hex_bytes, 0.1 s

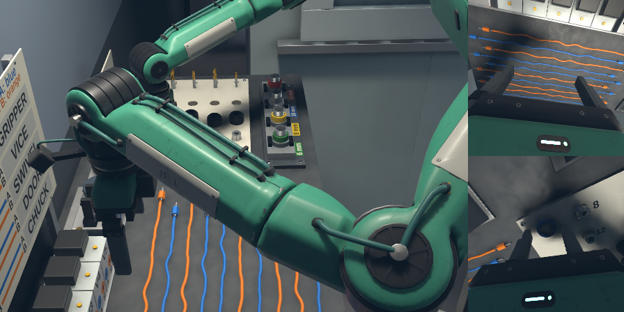R -187 762 1102, 0 100 0, 26 0 97, 52. L -157 559 595, 0 100 0, 1 0 100, 110. Base. Camera 1676, -1 59 81, 100 2 0

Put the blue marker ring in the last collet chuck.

808805804800800800874800800800800800800000800800800
